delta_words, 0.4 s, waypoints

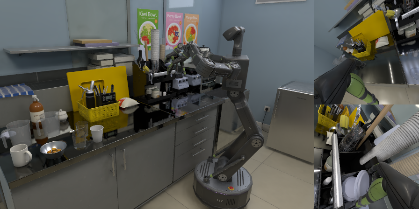R 131 363 2309, -8 99 11, -100 -8 -1, 58, tips 15 -5 125, 15 92 126, 6 44 67, -10 42 59, -22 41 53. L 153 317 1594, 0 100 0, 95 0 -32, 96, tips 15 12 123, 21 -106 124, 4 -106 125, -13 -107 122, -28 -104 102. Base. Camera 707, 1 33 94, 100 -2 0

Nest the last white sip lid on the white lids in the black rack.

R left 2 down 4 away 2 tipaway 2 tipleft 2 close 15t500505501i500495501m500500500r500500500l500500500 L left 1 tipaway 0 B500500500
